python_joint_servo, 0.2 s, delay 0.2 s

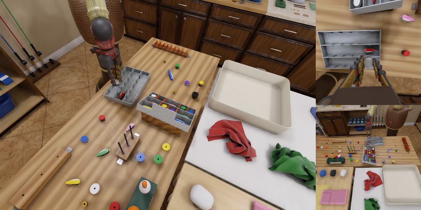R joints 6 49 23 64 1 43 -52, 742 -75 121, 0 1 -100, 72 -70 -1, 27. Torso joints 420. Base. Camera 1355 -143 707, -52 29 -81, 43 90 5
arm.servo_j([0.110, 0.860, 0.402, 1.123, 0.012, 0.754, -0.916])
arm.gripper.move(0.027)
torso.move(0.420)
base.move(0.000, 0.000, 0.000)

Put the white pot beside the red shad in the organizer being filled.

arm.servo_j([0.166, 0.908, 0.424, 1.108, 0.000, 0.695, -0.939])
arm.gripper.move(0.022)
